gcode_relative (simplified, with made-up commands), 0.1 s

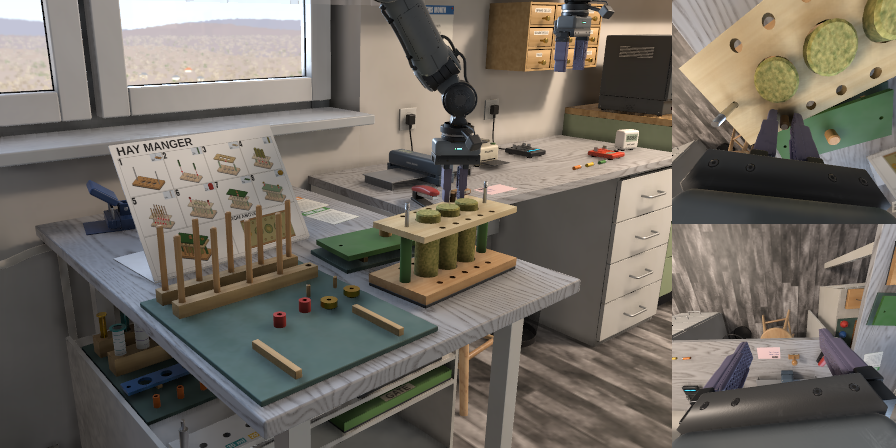R 254 -299 1152, 0 0 -100, 0 100 0, 94. L 251 202 902, 1 0 -100, 69 72 0, 21. Base. Camera -493 1309 1253, 67 -68 -30, -71 -71 0

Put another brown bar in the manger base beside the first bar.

T2 G91 G1 X-0.3 Y1.3 Z9.6
